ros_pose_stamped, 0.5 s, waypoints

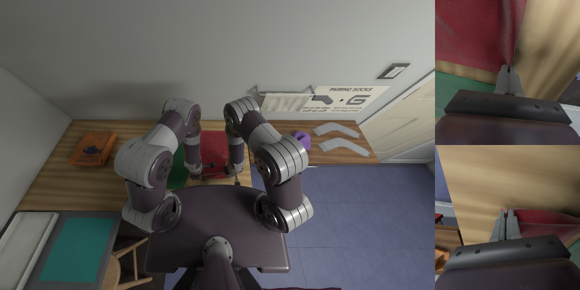R 278 -77 837, 4 3 -100, -33 94 1, 6. L 271 106 844, 4 -1 -100, -100 0 -4, 4. Base. Head 0 60. Camera 10 0 1654, 50 0 -87, 0 -100 0
right_pose: {position: {x: 0.2777, y: -0.0775, z: 0.8373}, orientation: {x: -0.170, y: 0.985, z: 0.009, w: 0.024}}
right_gripper: {position: 0.0063}
left_pose: {position: {x: 0.2706, y: 0.1058, z: 0.8442}, orientation: {x: -0.706, y: 0.708, z: -0.017, w: 0.008}}
left_gripper: {position: 0.0043}
base: {forward: 0.0000, left: 0.0000, turn_left: 0.000}
head: {pan: 0.000, tilt: 1.049}

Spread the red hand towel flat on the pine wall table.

right_pose: {position: {x: 0.2739, y: -0.0769, z: 0.8382}, orientation: {x: -0.139, y: 0.990, z: 0.001, w: 0.004}}
right_gripper: {position: 0.0050}
left_pose: {position: {x: 0.2661, y: 0.1056, z: 0.8445}, orientation: {x: -0.706, y: 0.707, z: 0.038, w: -0.020}}
left_gripper: {position: 0.0000}
base: {forward: -0.0001, left: 0.0000, turn_left: 0.000}
